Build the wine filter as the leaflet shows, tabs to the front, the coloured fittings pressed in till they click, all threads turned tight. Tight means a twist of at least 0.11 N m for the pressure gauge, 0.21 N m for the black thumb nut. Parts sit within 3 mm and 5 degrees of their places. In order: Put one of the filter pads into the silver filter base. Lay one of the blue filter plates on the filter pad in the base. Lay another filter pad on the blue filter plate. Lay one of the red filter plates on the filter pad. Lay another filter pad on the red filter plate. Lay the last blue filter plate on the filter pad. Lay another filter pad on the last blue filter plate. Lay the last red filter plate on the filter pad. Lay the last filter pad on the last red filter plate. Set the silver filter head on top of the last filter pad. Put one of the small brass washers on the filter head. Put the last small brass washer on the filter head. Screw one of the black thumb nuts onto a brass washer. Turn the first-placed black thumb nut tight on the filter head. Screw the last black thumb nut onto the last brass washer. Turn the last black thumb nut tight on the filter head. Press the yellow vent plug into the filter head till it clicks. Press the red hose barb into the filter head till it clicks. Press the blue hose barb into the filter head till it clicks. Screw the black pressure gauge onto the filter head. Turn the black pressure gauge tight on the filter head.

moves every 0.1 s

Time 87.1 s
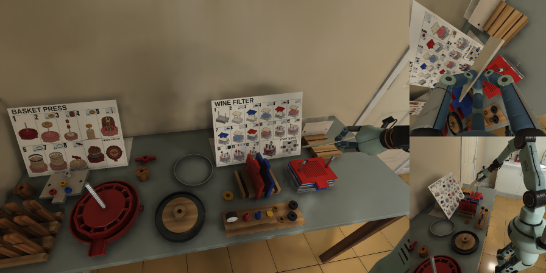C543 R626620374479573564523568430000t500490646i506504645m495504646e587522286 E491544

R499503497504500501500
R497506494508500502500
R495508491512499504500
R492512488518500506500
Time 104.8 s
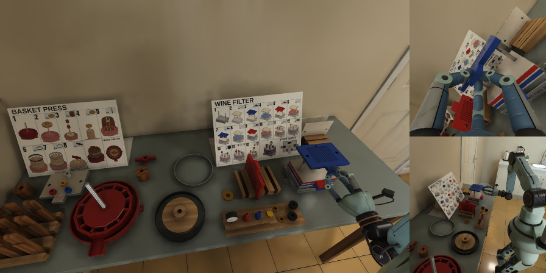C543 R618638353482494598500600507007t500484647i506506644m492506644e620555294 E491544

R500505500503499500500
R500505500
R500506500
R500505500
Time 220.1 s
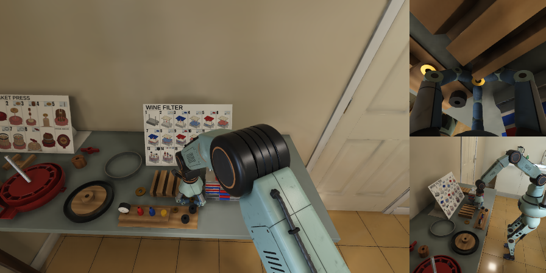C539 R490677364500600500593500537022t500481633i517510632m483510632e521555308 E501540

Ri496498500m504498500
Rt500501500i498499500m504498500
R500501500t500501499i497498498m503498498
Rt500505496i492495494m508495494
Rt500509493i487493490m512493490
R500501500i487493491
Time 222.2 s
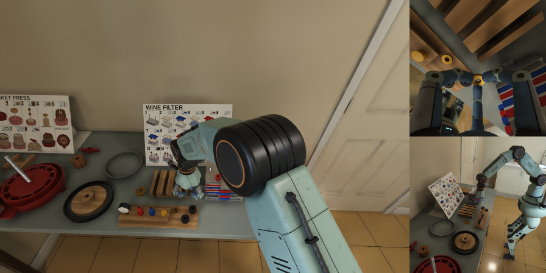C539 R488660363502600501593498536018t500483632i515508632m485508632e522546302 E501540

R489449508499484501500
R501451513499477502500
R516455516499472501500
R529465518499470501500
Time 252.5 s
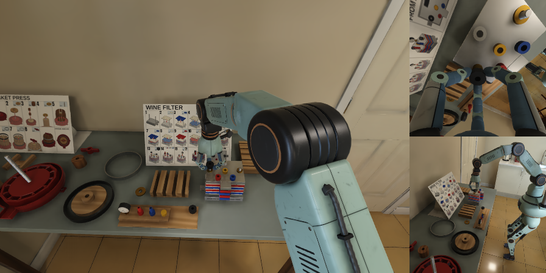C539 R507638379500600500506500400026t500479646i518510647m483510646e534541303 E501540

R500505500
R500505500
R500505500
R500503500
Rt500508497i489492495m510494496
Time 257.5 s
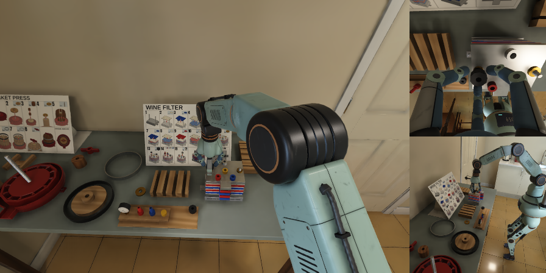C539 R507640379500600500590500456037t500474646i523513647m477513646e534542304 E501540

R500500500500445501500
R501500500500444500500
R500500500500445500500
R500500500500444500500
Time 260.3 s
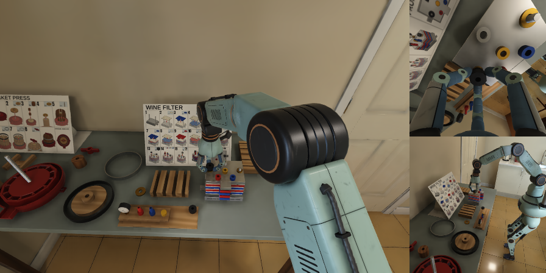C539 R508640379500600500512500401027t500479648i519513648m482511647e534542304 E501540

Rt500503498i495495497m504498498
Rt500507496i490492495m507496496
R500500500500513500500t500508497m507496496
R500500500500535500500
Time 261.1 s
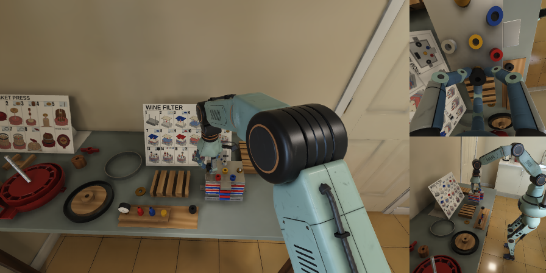C539 R507640379500600500425500434026t500479647i518511647m483510646e534542304 E501540

R500500500500556500500t500510496i487493494m509494495
R500500499500555500500
R500500499500555499500i488493495
R500500499500555499500m510494495
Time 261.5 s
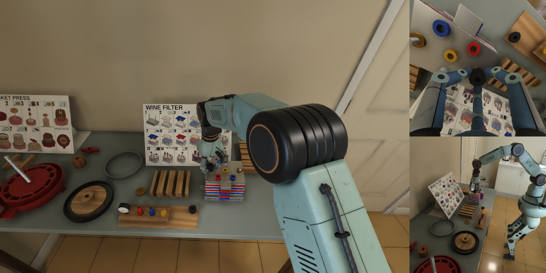C539 R508640379500600500401500510025t500479647i517511647m482510646e534542304 E501540

R500500499500555500500
R500500499501556500500
R499500499500555500500
R499500499500556500500
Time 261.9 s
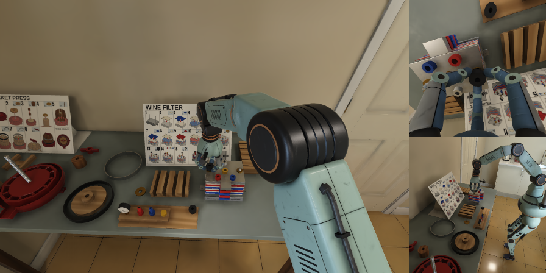C539 R508640379500600500440500580025t500479647i517512647m482510646e534542304 E501540

R499500499500556500500
R499500499500556500500t500510496i490492495
R499500500500555500500
R499500500500556499500
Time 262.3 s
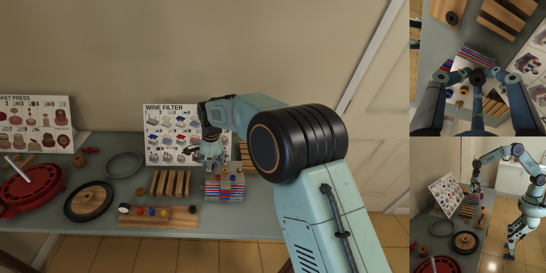C539 R508640379500600500521500598025t500479647i517512647m482510646e534542304 E501540

R499500499500555499500
R499500500501555500500
R499500500501556500500
R499500500500556500500
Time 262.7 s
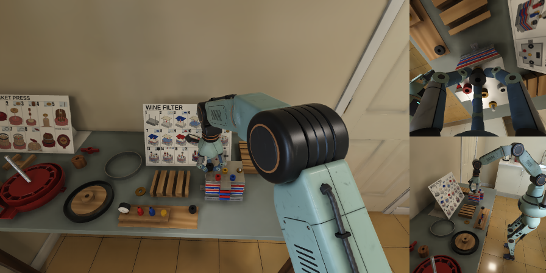C539 R508640379500600500586500550025t500480647i517512647m482510646e534542304 E501540

R498500500500556500500
R499500500500555500500i490491495m510493495
R499500500500556500500
R499500501500555499500
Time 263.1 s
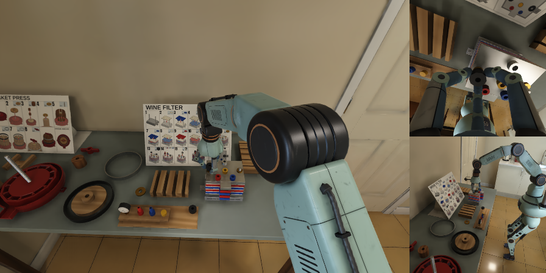C539 R508640379500600500595500470025t500480646i518512647m482511646e534542304 E501540

R499500501500554499500t500505498i495495497m505496497
R499500500501555500500t500499500i499500500m501500500
R499500500501543500500t500498500i502501500m498501500
R500500501500521500500t500496500i503502500m496502500
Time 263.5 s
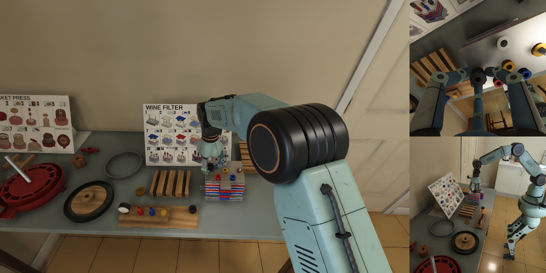C539 R507640379500600500555500416029t500478647i520513647m482512646e534542304 E501540

Rt500495500i504503500m494502500
R500500500i504502499
Ri502500499m498500500
R500500500500487500500
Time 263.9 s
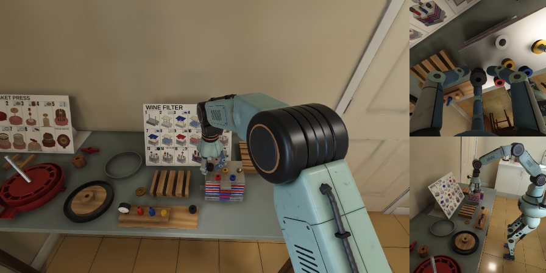C539 R507640379500600500555500417038t500473647i523514646m477514646e534542304 E501540

R500500500500465500500i500499500
R500500500500450500500
R500500500500446500500
R500500500500444500500
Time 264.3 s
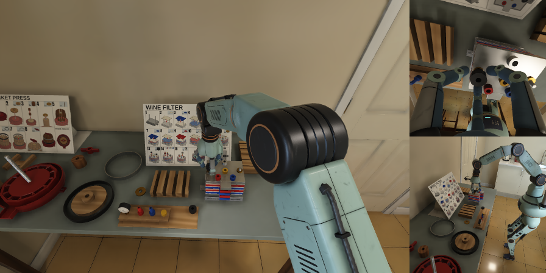C539 R507640379500600500597500475038t500473647i523514646m477513646e534542304 E501540

R500500500500445500500
R500500500499445500500
R500500500499444500500
R500500500500444501500
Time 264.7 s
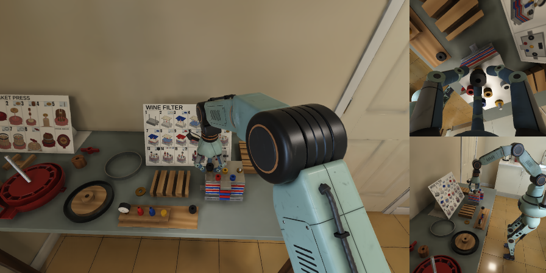C539 R507640379500600500583500555038t500473647i523514647m477513646e534542304 E501540

R501500500500445501500
R501500500500445500500
R500500500500445500500
R499500500499446500500
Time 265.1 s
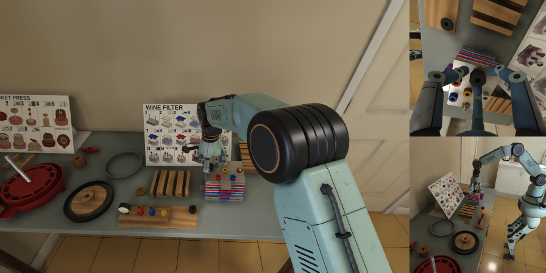C539 R508640379500600500516500599038t500473647i523514647m477513646e534542304 E501540

R500500500499444500500
R500500500500444500500
R500500500500445500500
R500500500500444500500
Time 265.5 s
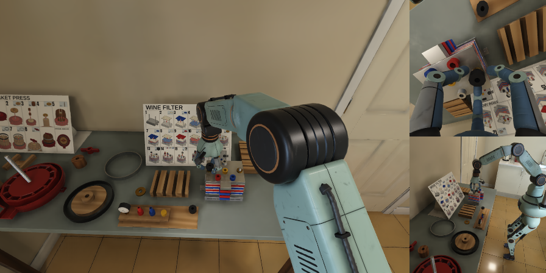C539 R508640379500600500437500578038t500473647i523514647m477513646e534542304 E501540

R500500500500445500500
R500500500499445500500
R500500500499445500500
R500500500500445501500
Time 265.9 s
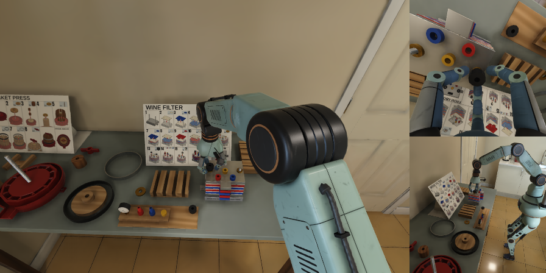C539 R508640379500600500400500505038t500473647i523514647m477513646e534542304 E501540

R500500500500445501500
R500500500500445500500
R500500500500444500500
R500500500500445500500
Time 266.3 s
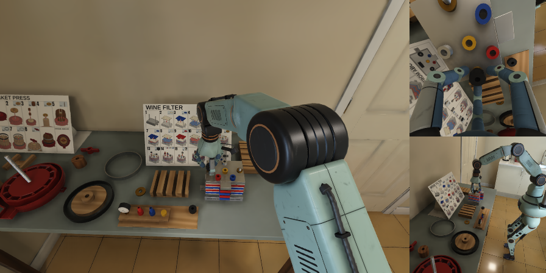C539 R508640379500600500429500430038t500473647i523514647m477513646e534542304 E501540

R500500500500444500500
R500500500500444500500t500505500i496497500m504498500
R500500500500445500500
R500500500500457500500t500505500i496497500m504498500
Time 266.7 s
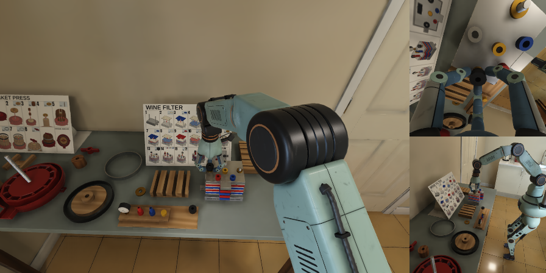C539 R508640379500600500503500400031t500477647i521512647m480512646e534542304 E501540

R500500500500480500500t500505500i498499500m504498500
Rt500501500i500500499m504498500
Rm504498500
R500501500500500500500t500504498i495497498m503498498
Rt500508497i490494497m507496497
R500500500i492495497m505496497
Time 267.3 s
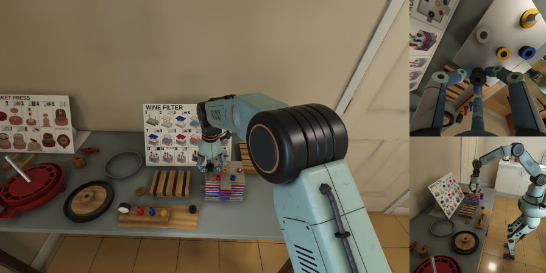C539 R508640379500600500512500401027t500479647i519511646m482511646e534542304 E501540

R499500500500513500500i492495497m507496497
R499500500500535500500t500507497
R500500500500549500500m507495497
R500500500500555500500t500508497i490495496m507494496
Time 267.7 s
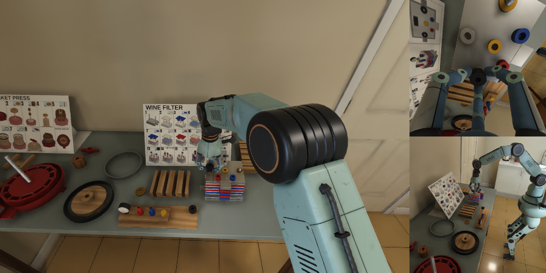C539 R508640379500600500469500405026t500479647i520511646m483511646e534542304 E501540

R500500499500555500500t500509496i489495495m508493495
R499500499500555500500t500510496i488494495m509493495
R499500500500556500500i488495495
R499500500500555499500
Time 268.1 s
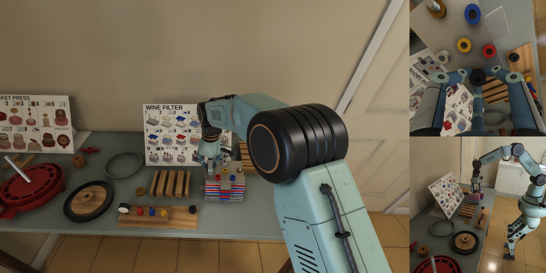C539 R508640379500600500409500459026t500479647i519510646m483510646e534542304 E501540

R499500500500555499500
R499500500500556500500
R499500500501556500500
R499500500500555500500
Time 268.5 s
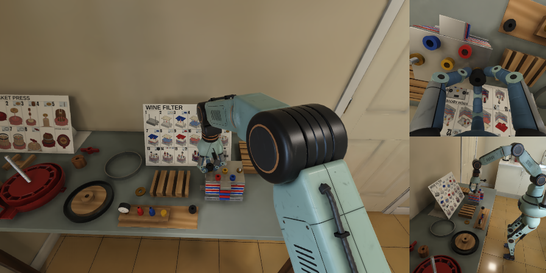C539 R508641379500600500408500540026t500479647i519510646m482510646e534542304 E501540

R499500500500556500500
R499500500500555500500
R499500500501555500500
R499500500501556500500i491495496m511494495
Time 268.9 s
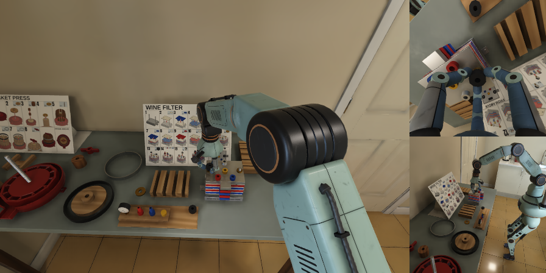C539 R508641379500600500468500595026t500479647i518511646m482510646e534542304 E501540

R499500500500556500500
R499500500500555500500
R499500500500555500500
R499500500500555500500
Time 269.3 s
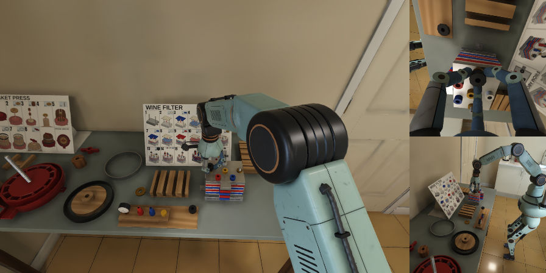C539 R508641379500600500549500587026t500480647i518511646m482511646e534542304 E501540

R500500500500555500500
R500500500500555499500
R499500500500556499500
R499500500501555500500
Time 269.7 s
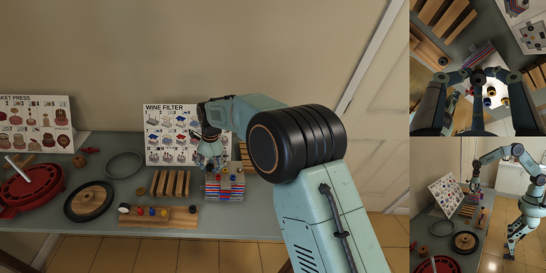C539 R508641379500600500598500522026t500480647i519511646m482511646e534543304 E501540

R500500500501555500500
R500500500500556500500i489494495m510491494
R500500500500555500500t500504498i494497498m505496497
R500500500500556500500t500501500i499500500m500500501
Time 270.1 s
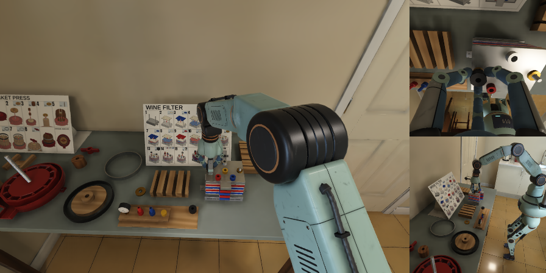C539 R508641379500600500582500443026t500480647i519511646m482511646e534542304 E501540

R500500500500544500500t500498500i502501500m498501500
R500500500500521499500t500496500i503502500m496502500
Rt500496500i503503500m496502500
R499500500500500500500t500497500
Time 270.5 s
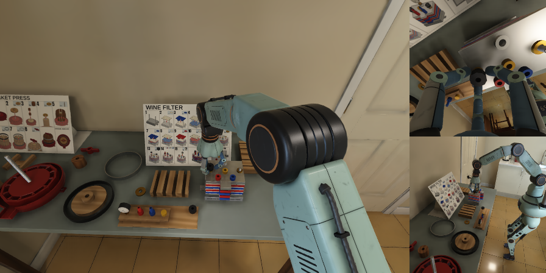C539 R508641379500600500553500415033t500476647i522513647m479513646e534542304 E501540

R500500500t500497500i501501500
Rm499500500
R500500500500487500500m499500500
R500500500500465500500
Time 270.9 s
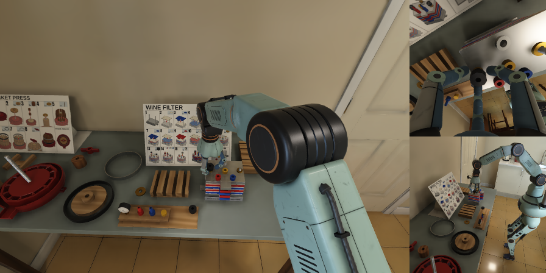C539 R508641379500600500560500420037t500473647i523514647m478514647e534542304 E501540

R500500500500450500500m499500500
R500500500500445500500
R500500500499445500500
R500500500499445500500
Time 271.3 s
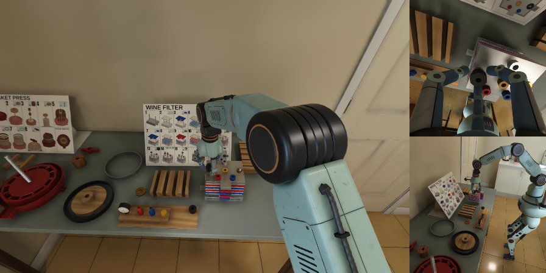C539 R507641379500600500599500486038t500473647i523514647m477514647e534543304 E501540

R500500500500445501500
R500500500500445501500
R501500500500444500500
R500500500500445500500
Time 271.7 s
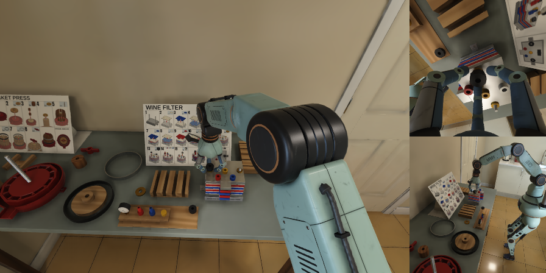C539 R508641379500600500577500564038t500473647i523514647m477514647e534542304 E501540

R500500500499444500500
R500500500499444500500
R500500500500445500500
R500500500500445501500
